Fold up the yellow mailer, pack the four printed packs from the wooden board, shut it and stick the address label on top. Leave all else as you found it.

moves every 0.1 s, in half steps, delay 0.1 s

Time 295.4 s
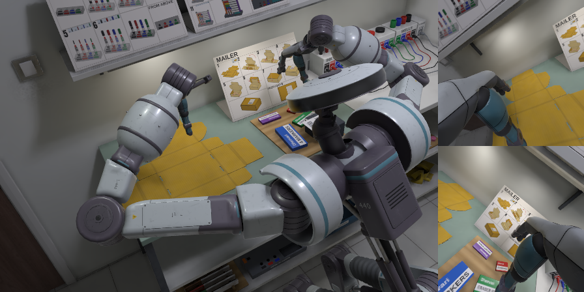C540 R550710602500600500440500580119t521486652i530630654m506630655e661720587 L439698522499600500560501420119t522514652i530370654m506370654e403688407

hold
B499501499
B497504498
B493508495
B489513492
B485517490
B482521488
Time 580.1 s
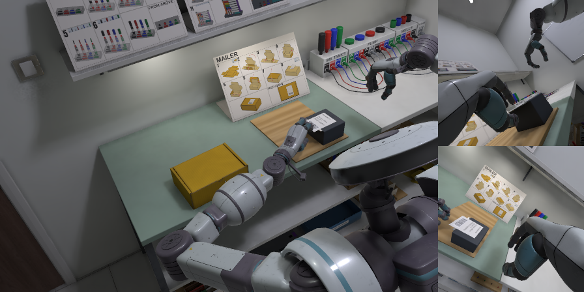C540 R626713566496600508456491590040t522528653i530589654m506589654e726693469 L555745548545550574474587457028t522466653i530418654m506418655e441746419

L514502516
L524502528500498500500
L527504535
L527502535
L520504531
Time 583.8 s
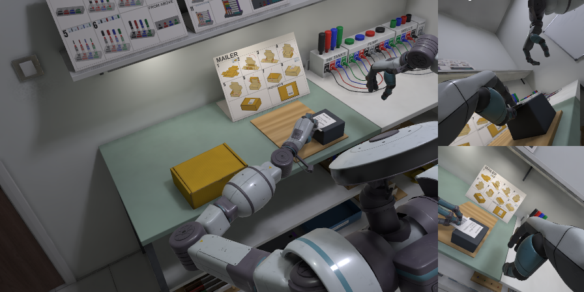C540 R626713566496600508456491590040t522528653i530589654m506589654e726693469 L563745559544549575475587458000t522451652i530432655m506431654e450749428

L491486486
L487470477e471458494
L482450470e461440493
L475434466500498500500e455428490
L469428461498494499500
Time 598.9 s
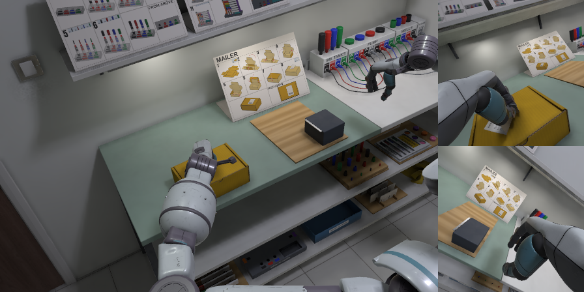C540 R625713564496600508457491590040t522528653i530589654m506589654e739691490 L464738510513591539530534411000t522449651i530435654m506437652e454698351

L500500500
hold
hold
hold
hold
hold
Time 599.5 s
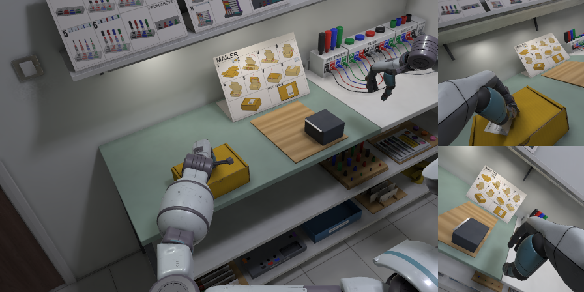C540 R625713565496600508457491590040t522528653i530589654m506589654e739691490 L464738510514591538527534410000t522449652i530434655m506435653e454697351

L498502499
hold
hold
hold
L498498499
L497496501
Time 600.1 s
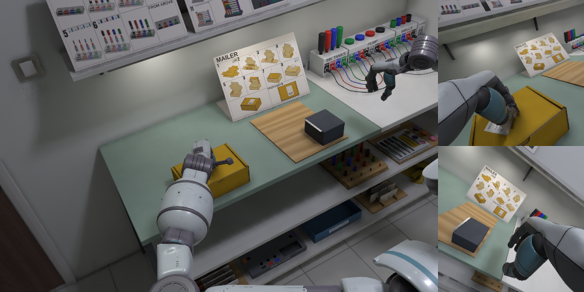C540 R625713565496600508457491590040t522528653i530589654m506589654e739691490 L463738510514591538527534410000t522449652i530434655m506435653e454697351

L493492501
L492490503
L490490502
L492492503
L492494503e500490500
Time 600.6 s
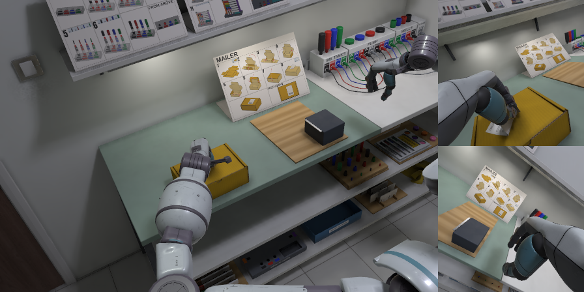C540 R625713564496600508457491590040t522528653i530589654m506589654e739691490 L462736510514591538528534410000t523450652i530434654m506435653e454697351

L495494502
hold
hold
hold
R485502494t500496500i500503500m500503500
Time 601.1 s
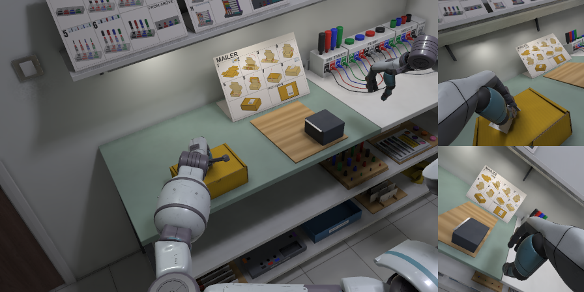C540 R625713564496600508457491590040t522528653i530589654m506589654e739692490 L461735510514591538527534410000t523450652i530435654m506435653e454696351

R467504490499498502500t500493500i500507500m500507500 Lt501495499i499506498m500501500
R438506481497496501500t500490500i500509500m500509500
R415508476497494501500t500493500 Lt501494498i500507497
R397510469497494501500e433494542 Li500508497m500501500
R390512468497492501500e429494542 Lt501493498
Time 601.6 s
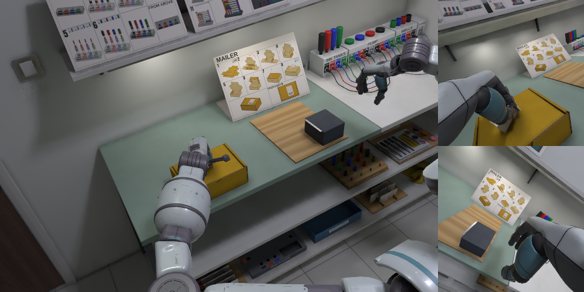C540 R614714561495600506455492589058t521519653i530597654m506597655e733692494 L461735510514591538527534410000t522450653i530435654m506436653e454696351

R390510465496492503500e422492541 Lm500502500
R390512465495492502500 Lt502492498
R390510465496494503500 Lt502491497i499509497
R390512465496494503500 Lm500501499
R389510467496494503500e409498532 Lt502490497i499510496m500502499
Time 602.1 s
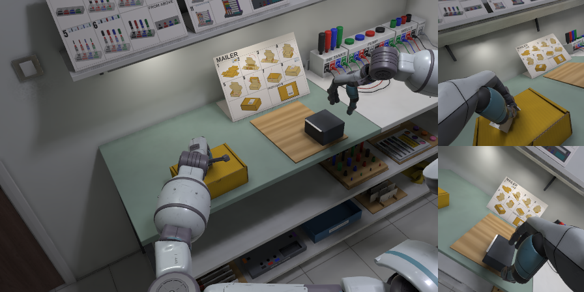C540 R586717552494600502449495586060t521518653i530598654m506598654e713691505 L461735510514591538527534410000t522449653i530435655m506437653e454695351

R389510467496492503500e409494527
R390510465496492503500e411500524 Li499511496
R390512465496492503500e408502520 Lt503489496
R390514465496494503500e403504517
R389510467496494503500e403502513 Lt503488496
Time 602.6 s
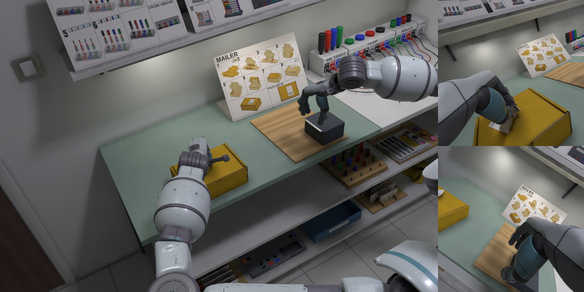C540 R557720544492600498444497583060t521518653i530598654m506598654e689691512 L461735510514591538527534410000t522449653i529435655m506438653e454696351

R389510467496492503500e408504508
R389510467498492504500e405504505 Li500512495
R390510465498494504500e405504500 Lt503487496
R390512465496494503500e405504496
R389510467496494503500e401504491 Lt503487495m500502499
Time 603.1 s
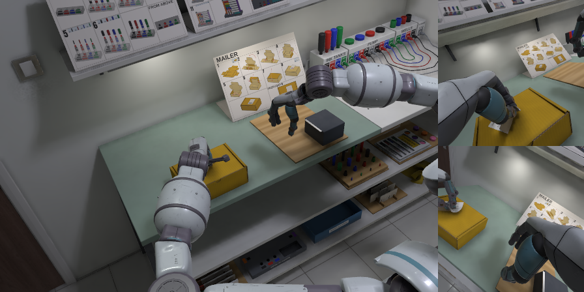C540 R532723536491599495439499580060t521518653i530598654m506598654e664692514 L461735510514591538527534410000t522449653i530436655m506438653e454696351

R391516466498494504500e403508488 Lt503487495
R391520466498496504500e405508484 Lt503486495i499513495
R390524468e403508479
R392530469501498503500e398510474
R394532470e403512470
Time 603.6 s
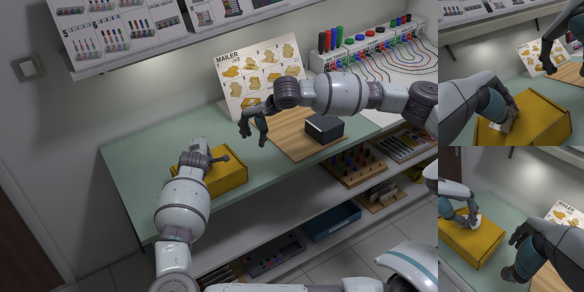C540 R501727527490599490436501577060t521518653i530598654m506598654e638693510 L461735510514591538527534410000t522449653i530436655m506439653e454696351

R405536471e410514469
R419542474e421518470
R442544481e448520478
R464544488
R484536496
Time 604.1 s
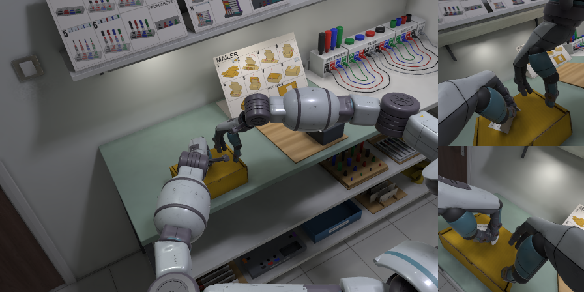C540 R478737519490599491435501576060t521518653i530598654m506598654e617696502 L461735510514591538527534410000t522449653i530436655m506439653e454696351

R494528499
R500520500
R501514498
R500514500498500499500
hold
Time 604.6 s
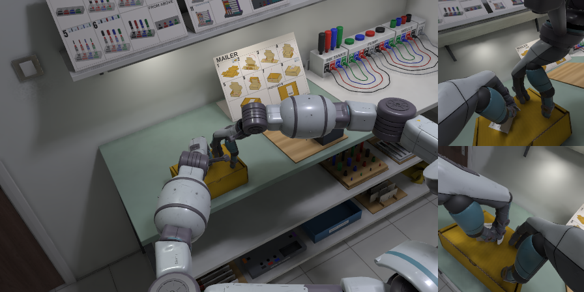C540 R476742519489599492435499576060t521518653i530598654m506598654e615700502 L461735510514591539527534410000t522449653i530436655m506439653e454696351

hold
Rm500501502
hold
Rm501501502 L497500501
L496498503
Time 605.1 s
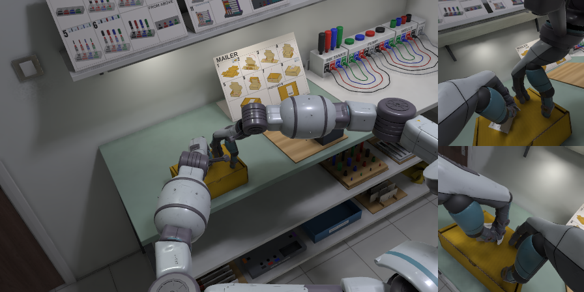C540 R476742519489599492435498576060t521518653i530598654m506598653e615700501 L461735510514591539527534410000t522449653i530436655m506439653e454696351

L494496503
Rm500502502 L494492503
L492490503
L492490503
Rm500502502 L492492503
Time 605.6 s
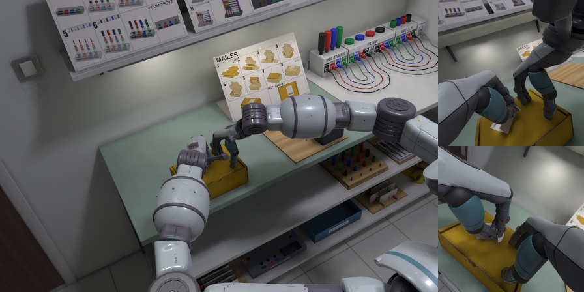C540 R476742519489599493436498576060t521518653i530598654m506597654e615700501 L460733510514591539527534410000t522449653i530436655m506439653e454695351

L495494502
Rm500503502
L497500501
Rm500503502
hold
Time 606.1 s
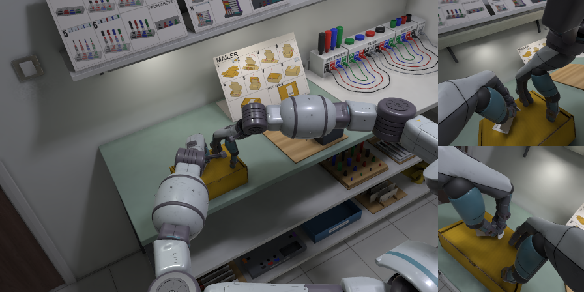C540 R476742519488599493436498576060t521518653i530598654m506598654e615699501 L459731510514591539527534410000t522449653i530436655m506439653e454695352

hold
Rm500504502
hold
L498504504
hold
L498504504
L496504503
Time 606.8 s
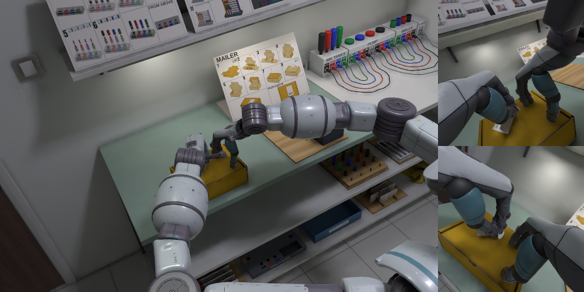C540 R476742519488599493436498576060t521518653i530598654m506598655e615699501 L459732511514591539527534410000t522449653i530436655m506439653e454695352

hold
Rm500504502
R500512500 L499502502
R502504501m500505502
R509492505
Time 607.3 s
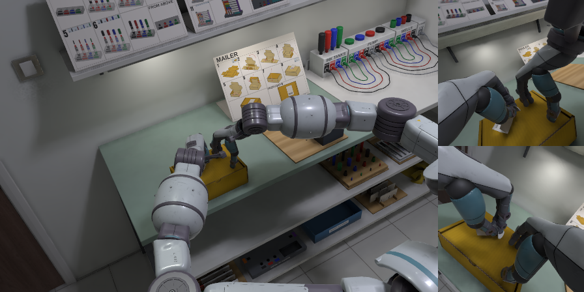C540 R476742519489599493436498576060t521518653i530598654m506598655e615699501 L459732511514591539527534410000t522449653i530436655m506439653e454695352

R521478511
R541462521m500501500e538478518 L500500500500504500500
R563452531m500497498e557474525 L502494501500508500500
R574454536500496500500m500496498e571480528 L504490500500516500500
R571464537498488499500e570490525 L504488502500526500500
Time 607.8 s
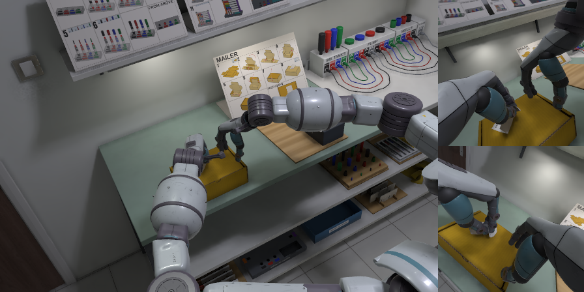C540 R482736522489599491435499576062t521518653i530598654m506602656e622696505 L458732511514591538526534410000t522449653i530436655m506439653e454695352

R560474536498480499500 L505490503500534500500
R548482534498472499500 L506492505501538498500
R539488534498466499500 L509496505501540498500
R534490534498462499500 L511496506501540498500t502486495i500513494
R532490530500462500500 L513500505501542498500e506522548
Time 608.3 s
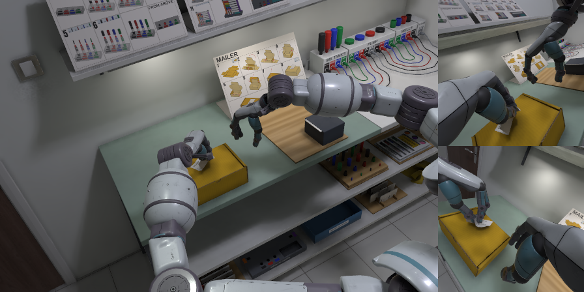C540 R498728531491599490422499563060t521518653i530598654m506598654e637696510 L461729511525591533499534406000t522449653i530436655m506439653e454699357

R530492529500464500500 L512504504500540500500e508518549
R524494524498472499500 L512508504498540499500e511516553
R519496516498480499500 L510510503498538499500
R509496509498488499500 L507514504498532499500
R504498505 L505510503498522499500
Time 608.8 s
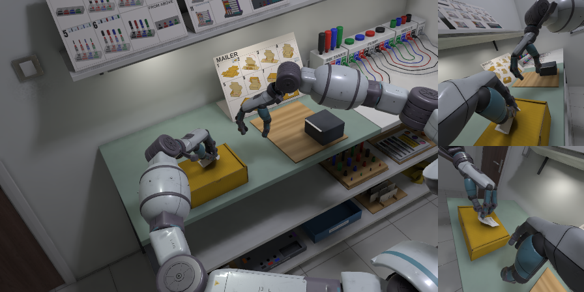C540 R505726537494599487408500539060t521518653i530598654m506598654e641698511 L464730512534591523466534412000t522449653i531436654m506439653e456704369

L504504502498514499500
L501502498
L501502498500502500500
L500502500
hold
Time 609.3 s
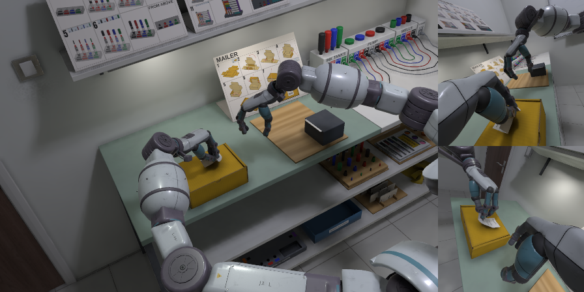C540 R506726538495599487407500537060t521518653i530598654m506598654e641698511 L465731512537591518457534417000t522449653i531436654m506439653e458705375

hold
hold
hold
L501498498
hold
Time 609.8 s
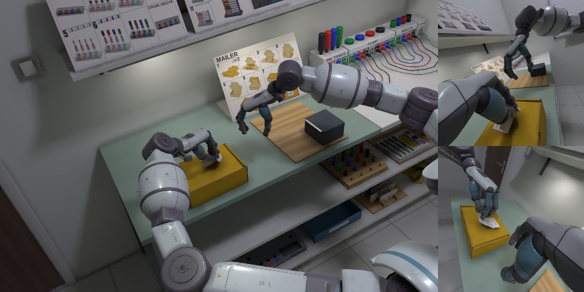C540 R506726538495599487407500537060t521518653i530598654m506598654e641698511 L465731512537591518457534417000t522449653i531436654m506439653e458705375

hold
hold
L498506499
L497512496500498500500
L497518494
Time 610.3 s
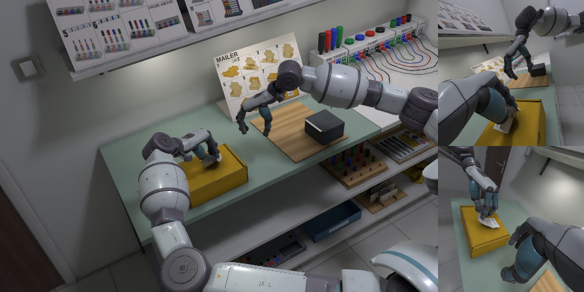C540 R506726538495599487407500537060t521518653i530598654m506598654e641698511 L465731512537591518457534417000t522449653i531436654m506439653e458706374

L497522492500498500500
L497520494500498500500
L497514496
L499506497
hold
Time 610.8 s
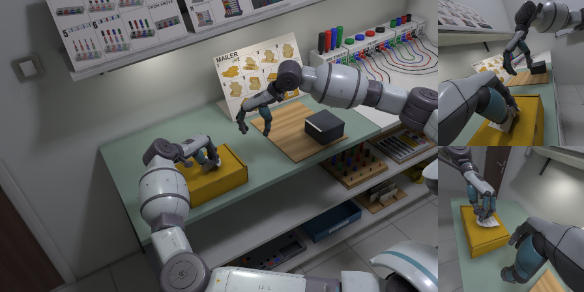C540 R506726538495599487407500537060t521518653i530598654m506598654e641698511 L465736510537591519458534416000t522449652i531436654m506439653e457708372

L498502499t503487495m500502498
hold
hold
L502502501497500505500
L503506499494500511500e498480504
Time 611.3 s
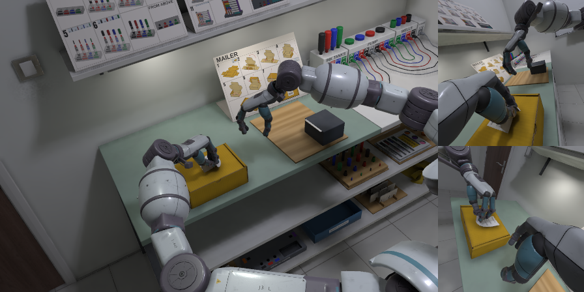C540 R506726538495599487407500537060t521518653i530598654m506598654e641698511 L464736510537591519458534416000t522448652i531436654m506439652e457708372

L506508501491500518500
L504510500488500523500
L506510501489500521500
L504508500492500516500
L502506501495500509500
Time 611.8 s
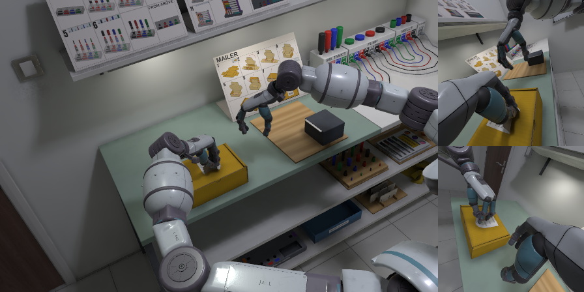C540 R506726538495599487407500537060t521518653i530598654m506598654e641698511 L465738510524596512455523414000t522448652i531436654m506439652e457702373

hold
hold
L500506500495498504500t502491497i498510496m500501500
L501506498493494510500t501497499i499503499
L504506497491492518500t500501500i501500500m500499500
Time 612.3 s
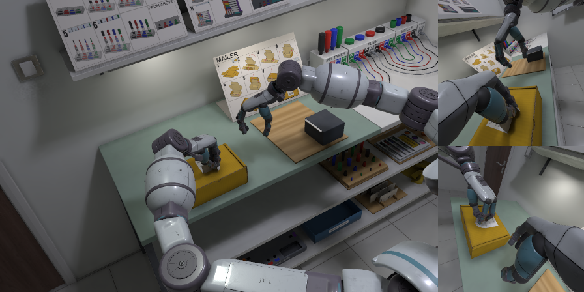C540 R506726538495599487407500537060t521518653i530598654m506598654e641698511 L465739510518598509454517413000t522448652i531436654m506439652e457701374

L504508497489490521500i501500500
L504508497486492522500t500502500i500500499
L501508498485494519500i499500499m500499499e503468511
L499508497486496513500t500506501i500498500m500497500
L497510496488498510500t500512502i500491500m500491501
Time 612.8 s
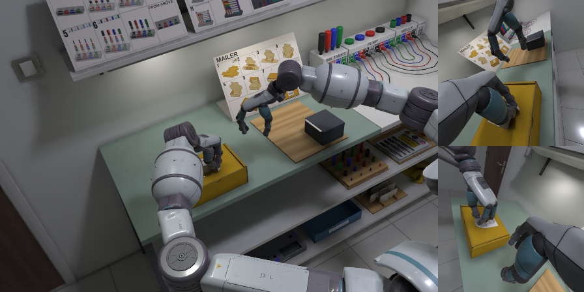C540 R506726538495599487407500537060t521518653i530598654m506598654e641698511 L465740509502600500459501409000t522447651i532433655m506437652e458694375

L497510494487500507500t500519502i500486500m500489501
L497510494487500507500t499525502i498487499m500484502
L497510496488500505500t499528501i498490500m500486502
L497510496489500503500t499528500i499491500m500487501
L497508496492500503500t499526499i500491500m500489500
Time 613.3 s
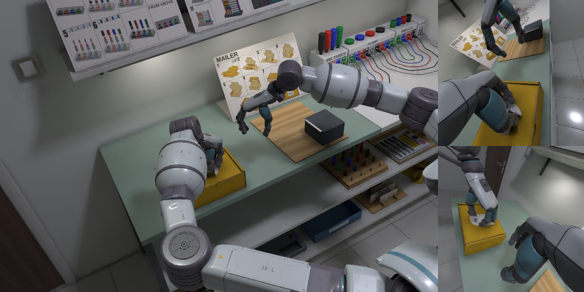C540 R506726538495599487407500537060t521518653i530598654m506598654e641698511 L465740507495599490460489409029t522468652i530417654m506419654e459691379

L497504494494500503500t499515500i500490500m500489500
L497504494t500501501i500486501m500487501
L497504496497500501500t500493501i499487500m500488501
L497506496t500492501i499488500m500489501
L497504496i500490500
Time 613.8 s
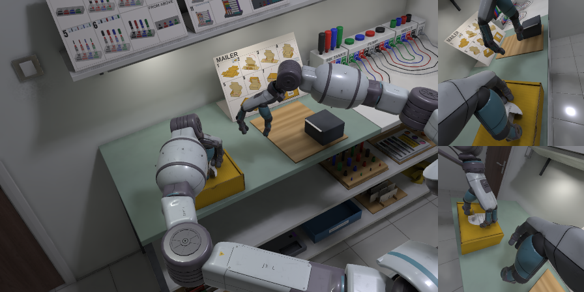C540 R506726537495599487407500537060t521518653i530598654m506598654e641698511 L464740506493599485460484410063t521487653i530405654m506404654e459690380

L497498496
L499490497t500499500
L500480500501500498500i500500501
L500472500i500505500m500502500
L499468497503500499500i500506500m500505500
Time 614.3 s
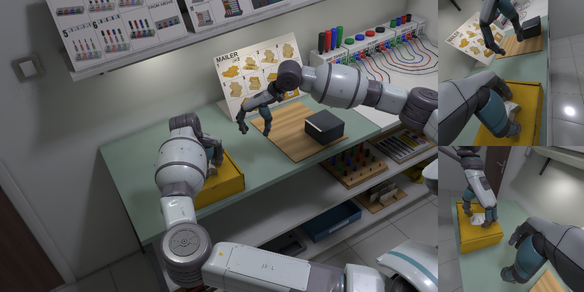C540 R506726538495599487407500537060t521518653i530598654m506598654e641698511 L464738505494599485460484410066t521483653i530395655m506396655e459689379

R500500500 L501470498503502499500i500505500
L500476500503500499500m500503500e500486496
L500484500
L500490500
hold
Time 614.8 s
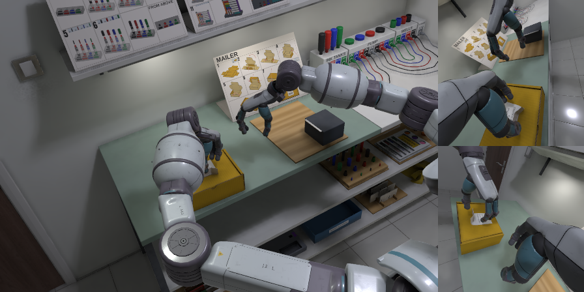C540 R506726538495599487407500537060t521518653i530598654m506598654e641698511 L463732505494599487460486409061t521482653i530402655m506401655e459687378

hold
hold
R492502494500506500500
R481506484499512502500 L498500499
R465512468499522502500 L494502499
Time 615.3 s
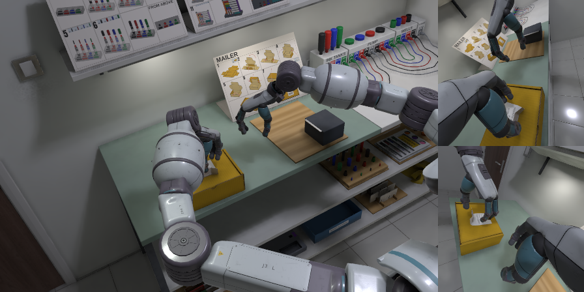C540 R505726537495599487408500540060t521518653i530598654m506598654e641698511 L464731505494599487460486409060t521482653i530402655m506401655e459687378

R454516458499532502500e473488495 L486506497500498500500
R445518449500538500500 L476510494500496500500
R442518447500540500500 L464512491500494500500
R441520445499540502500 L463514490497494501500
R440520446499540502500e439492479 L467520490497494501500
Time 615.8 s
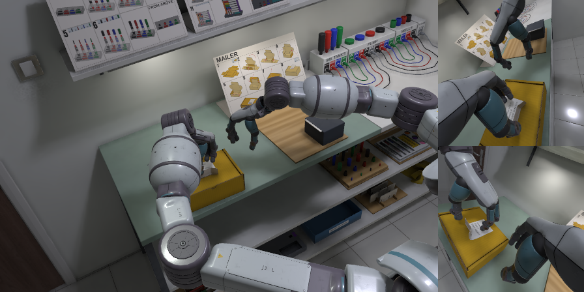C540 R494730527491599487421500562060t521518653i530598654m506598654e633696509 L459733504495599487462486408060t521482653i530402655m506401655e459688378

R443524450499536502500e440494478 L478524491
R446528456501530503500e442498477 L487524491
R458534467502520501500 L498522487
R468536479500510500500 L504516484
R483534489 L509512478
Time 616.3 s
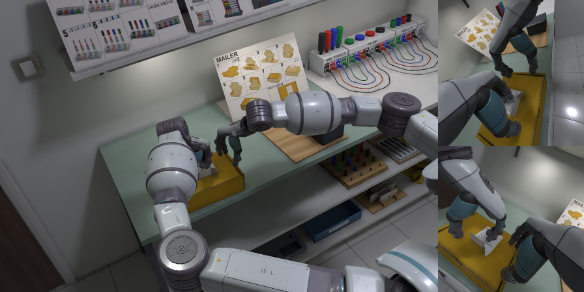C540 R479737515486598490443500582060t521518653i530598654m506598654e619696503 L454739501495599486465485408060t521482653i530402655m506401655e458690375

R489528494 L512504477e494494472
R496520498 L512502477500498500500e494494472
R501514498 L509498478
R501512498500500500500 L508504480
L507502481
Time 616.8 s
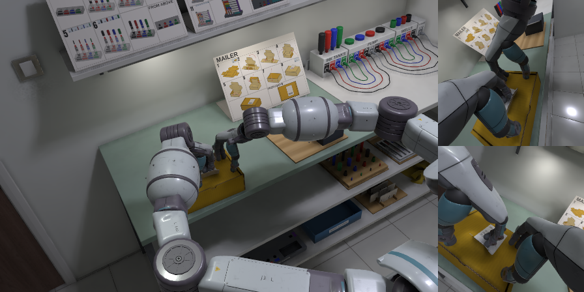C540 R478742514485598491443499582060t521518653i530598654m506598654e616699502 L457739495494599486466485407061t521482653i529401655m506401655e456690369

L507504481
Rm500501502 L507500481
Rm500502502 L507500483
L506500485
Rm500502502 L506502489
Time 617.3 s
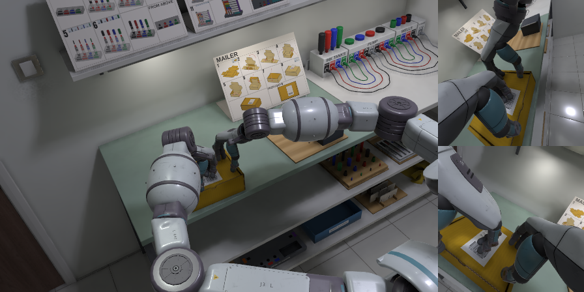C540 R477742514485599492443498582060t521518653i530598654m506597654e616699502 L459740490494599486466485407061t521482653i530402655m506401655e455690364

L504502493
hold
Rm500503502
hold
hold
Rm500504501
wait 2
L497504501
Rm500504502
